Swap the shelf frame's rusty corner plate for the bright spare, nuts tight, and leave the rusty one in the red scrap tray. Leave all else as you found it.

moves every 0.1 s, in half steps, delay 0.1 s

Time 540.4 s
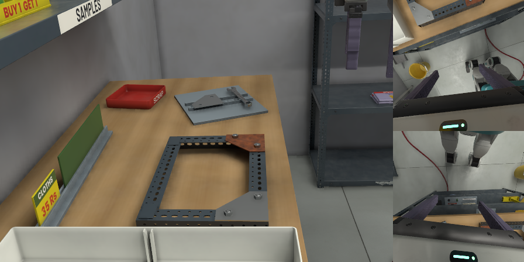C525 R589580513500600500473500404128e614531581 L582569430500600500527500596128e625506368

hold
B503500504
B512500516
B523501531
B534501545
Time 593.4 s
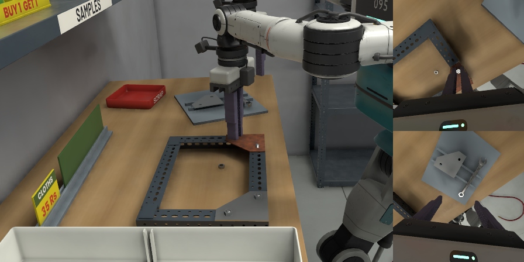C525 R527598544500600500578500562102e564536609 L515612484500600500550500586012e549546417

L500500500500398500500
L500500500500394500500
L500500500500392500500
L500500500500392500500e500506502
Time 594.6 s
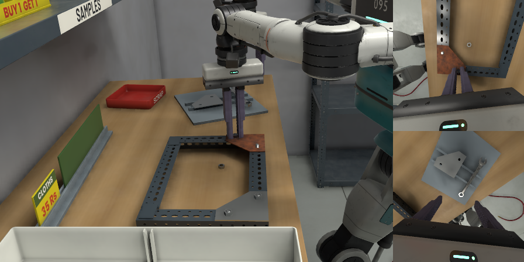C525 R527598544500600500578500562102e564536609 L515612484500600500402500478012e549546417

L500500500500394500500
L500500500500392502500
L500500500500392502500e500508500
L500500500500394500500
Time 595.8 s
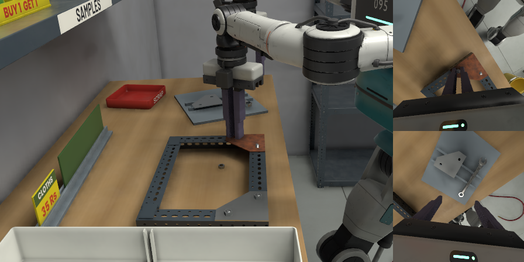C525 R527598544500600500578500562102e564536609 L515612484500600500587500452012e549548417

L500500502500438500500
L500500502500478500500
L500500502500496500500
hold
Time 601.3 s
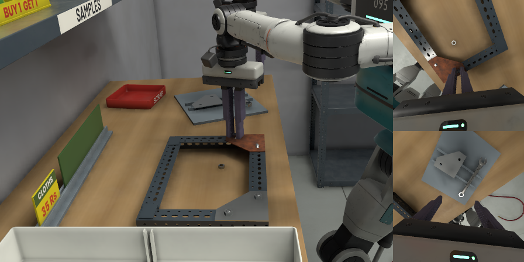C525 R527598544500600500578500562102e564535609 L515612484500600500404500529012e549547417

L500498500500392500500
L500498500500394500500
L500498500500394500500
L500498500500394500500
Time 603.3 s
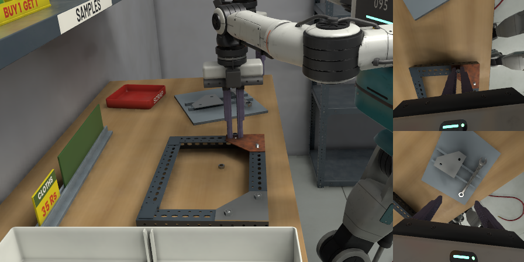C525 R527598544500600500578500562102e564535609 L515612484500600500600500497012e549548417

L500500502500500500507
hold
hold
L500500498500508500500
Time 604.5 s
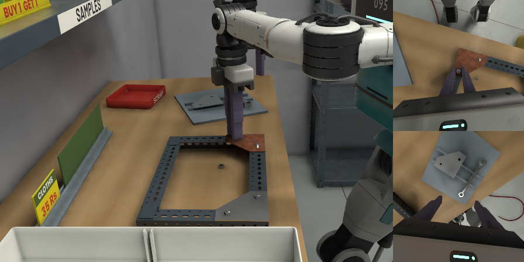C525 R527598544500600500578500562102e564535609 L515612484500600500520500402019e549547417

L500500500500614500500
L500500498500614500500
L500500500500616500500
L500500500500616500500
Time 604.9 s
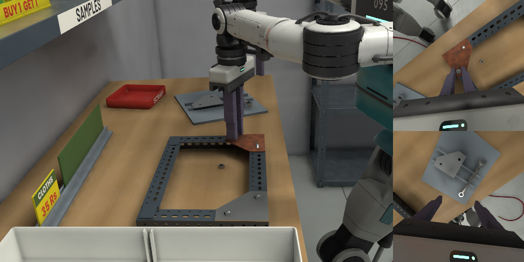C525 R527598544500600500578500562102e564535609 L515612484500600500438500421019e549546417

L500500500500616500500
L500500500500616500500
L500500500500616498500
L500500500500616498500
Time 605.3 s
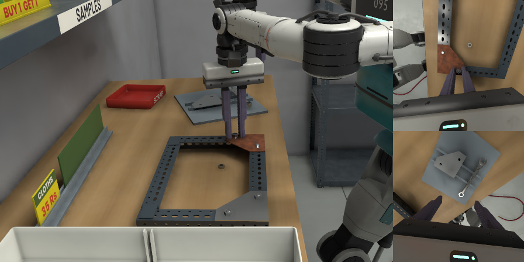C525 R527598544500600500578500562102e564535609 L515612484500600500400500497019e549546417

L500500500500616500500
L500500500500616500500
L500498500500616500500
L500500500500616500500
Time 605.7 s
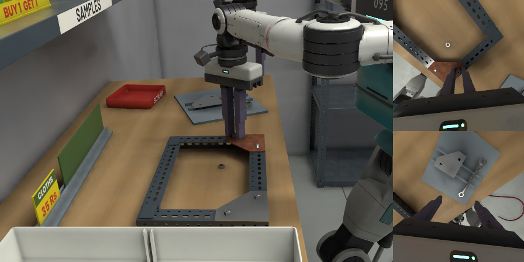C525 R527598544500600500578500562102e564535609 L515612484500600500434500575019e549546417

L500500500500614500500
L500500500500614500500
L500500500500616500500
L500500500500608500500
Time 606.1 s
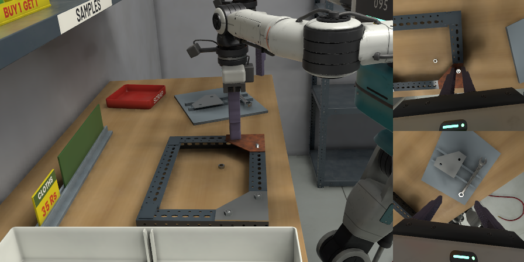C525 R527598544500600500578500562102e564535609 L515612484500600500525500597019e549545417

L500500500500568500500
hold
hold
hold
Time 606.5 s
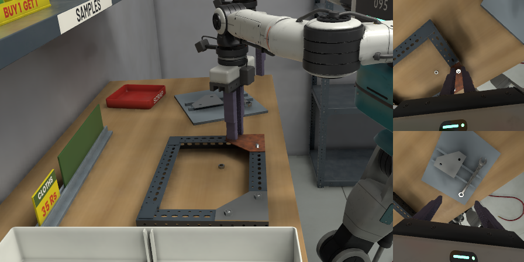C525 R527598544500600500578500562102e564535609 L515612484500600500552500585019e549545417

L500500500500500500481
hold
hold
hold
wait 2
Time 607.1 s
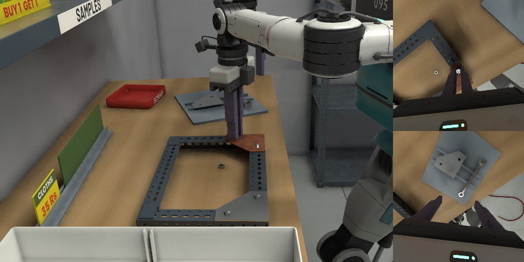C525 R527598544500600500578500562102e564535609 L515612484500600500552500585012e549545417

L500500500500476500500
L500500500500434500500
L500500500500404500500
L500500500500394500500e500508504
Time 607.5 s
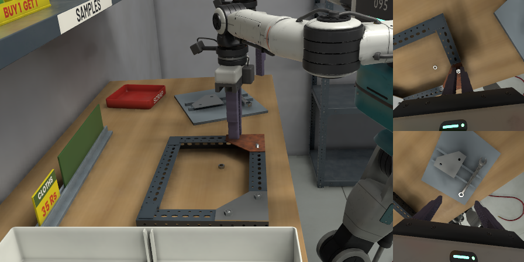C525 R527598544500600500578500562102e564535609 L515612484500600500522500597012e549545417

L500500500500394500500
L500500500500394500500
L500500500500392500500
L500500500500392500500
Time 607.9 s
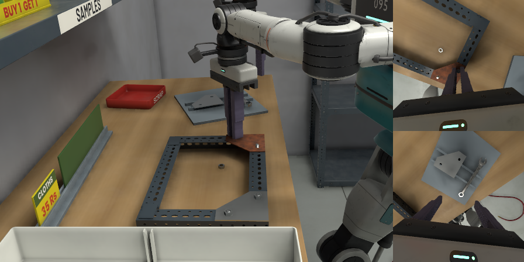C525 R527598544500600500578500562102e564536609 L515612484500600500445500584012e549546417

L500500500500394500500
L500500500500394500500
L500500500500394500500
L500500500500394500500
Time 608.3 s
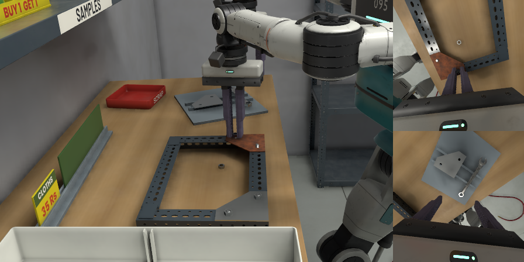C525 R527598544500600500578500562102e564536609 L515612484500600500402500519012e549546417

L500500500500392500500
L500500500500392500500
L500500500500394500500
L500500500500394500500
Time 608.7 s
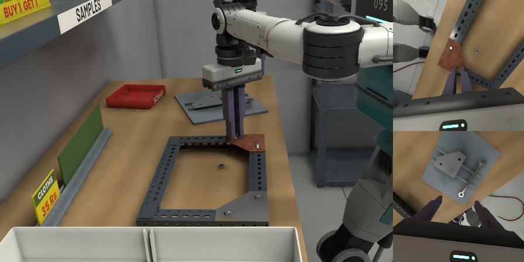C525 R527598544500600500578500562102e564536609 L515612484500600500419500442012e549547417

L500500500500394500500
L500500500500394502500
L500500500500392502500
L500500500500392500500
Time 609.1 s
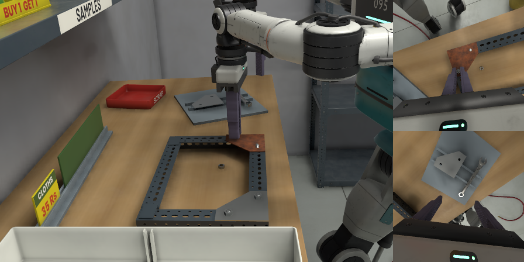C525 R527598544500600500578500562102e564536609 L515612484500600500496500400012e549547417

L500500500500394500500
L500500500500394500500
L500500500500394500500
L500500500500392500500
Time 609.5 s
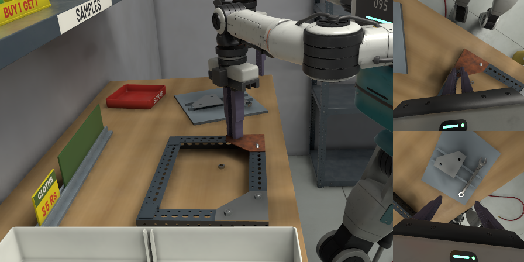C525 R527598544500600500578500562102e564536609 L515612484500600500561500421012e549547417

L500500500500392500500
L500500500500394500500
L500500500500418500500e500508502
L500500500500460500500
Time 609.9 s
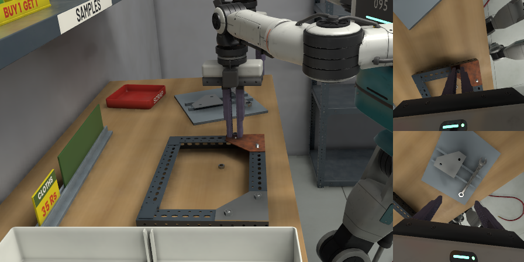C525 R527598544500600500578500562102e564536609 L515612484500600500599500487012e549547417

hold
hold
L500500500500500500510
L500500500500500500507
hold
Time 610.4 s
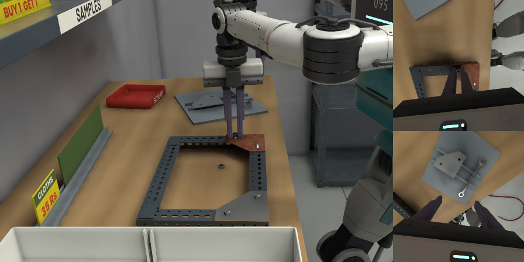C525 R527598544500600500578500562102e564535609 L515612484500600500600500497012e549548417

hold
L500500500500508500500
L500500500500548500500
L500500500500592500500
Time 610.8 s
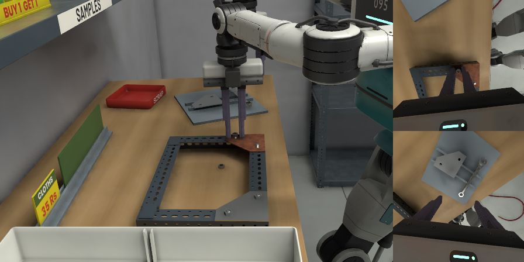C525 R527598544500600500578500562102e564535609 L515612484500600500600500490019e549548417

L500500500500612500500
L500500500500616500500
L500500500500616500500
L500500500500616500500
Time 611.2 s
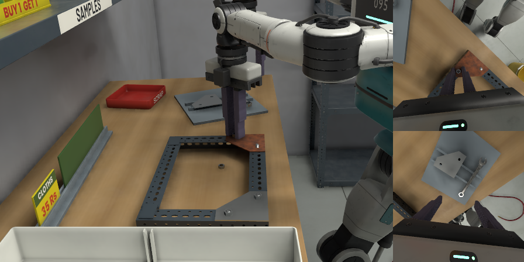C525 R527598544500600500578500562102e564535609 L515612484500600500560500420019e549547417

L500500502500616500500
L500500502500616500500
L500500500500616500500
L500500500500616498500
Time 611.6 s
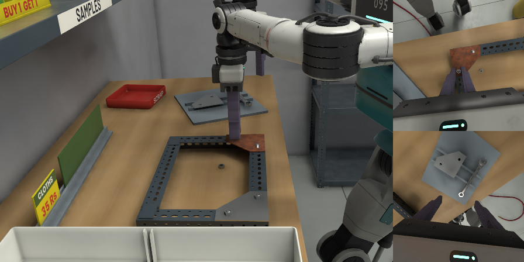C525 R527598544500600500578500562102e564535609 L515612484500600500477500403019e549547417

L500500500500614498500
L500500500500614500500
L500500498500616500500
L500500498500616500500
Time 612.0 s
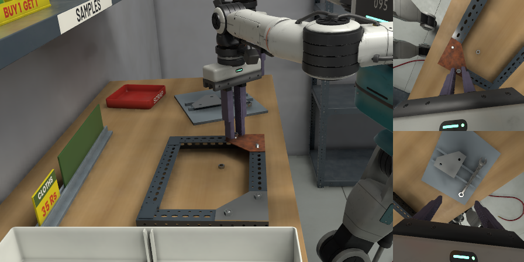C525 R527598544500600500578500562102e564535609 L515612484500600500411500455019e549546418

L500500500500616500500
L500500500500616500500
L500500500500616500500
L500500500500616500500
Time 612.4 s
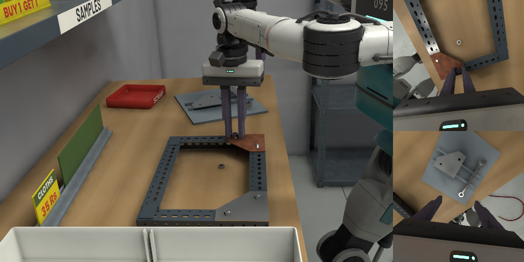C525 R527598544500600500578500562102e564535609 L515612484500600500408500539019e549546417

L500500500500616498500
L500500500500616498500
L500500500500616500500
L500500500500616500500
